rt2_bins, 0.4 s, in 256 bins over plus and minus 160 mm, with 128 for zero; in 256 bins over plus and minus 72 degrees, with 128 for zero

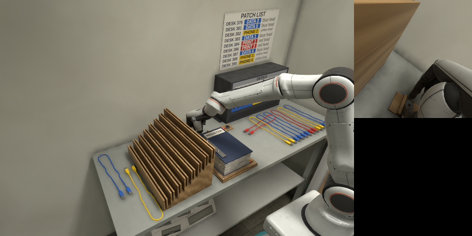R 672 217 29, 2 0 -100, 100 5 2, 17, tips 22 40 177, 22 93 178, 8 62 106, -14 57 94, -31 55 85. Base. Camera -99 695 705, 76 -37 -53, -45 -89 -1

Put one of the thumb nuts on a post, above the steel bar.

0 128 127 125 128 128 128 223 128 128 128 128 128 128 127 128 127 128 128 128 128 128 128 128 128 128
